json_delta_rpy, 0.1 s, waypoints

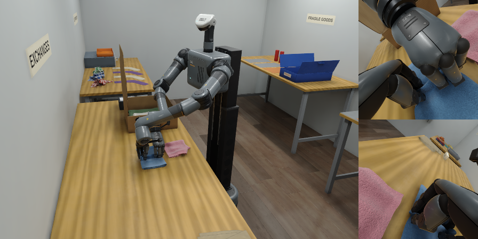R 499 234 21, 1 1 -100, 22 97 1, 4, tips 14 29 123, 24 47 124, 6 51 125, -13 50 122. L 586 210 21, 0 0 -100, 22 98 0, 4, tips 17 -35 124, 24 -56 125, 6 -56 125, -13 -49 121. Base. Camera 1053 1481 860, -43 -80 -41, -88 47 1

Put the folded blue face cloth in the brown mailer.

{"right": {"position": {"x": 0.0, "y": 0.0, "z": 20.0}, "rotation": {"roll": -0.1, "pitch": 0.3, "yaw": -0.1}, "grip": 0.01, "thumb": {"thumb_x": 6.3, "thumb_y": 36.1, "thumb_z": -15.9}, "index": {"index_x": -1.1, "index_y": -19.0, "index_z": -10.4}, "middle": {"middle_x": 0.0, "middle_y": -11.0, "middle_z": -6.0}, "ring": {"ring_x": 0.6, "ring_y": -2.0, "ring_z": -0.8}}, "left": {"position": {"x": 0.0, "y": 0.0, "z": 20.0}, "rotation": {"roll": 0.2, "pitch": 0.1, "yaw": 0.6}, "grip": 0.00, "thumb": {"thumb_x": 4.3, "thumb_y": -36.3, "thumb_z": -17.6}, "index": {"index_x": -1.9, "index_y": 21.9, "index_z": -10.5}, "middle": {"middle_x": 0.0, "middle_y": 11.9, "middle_z": -5.7}, "ring": {"ring_x": -0.4, "ring_y": 1.0, "ring_z": 0.1}}}
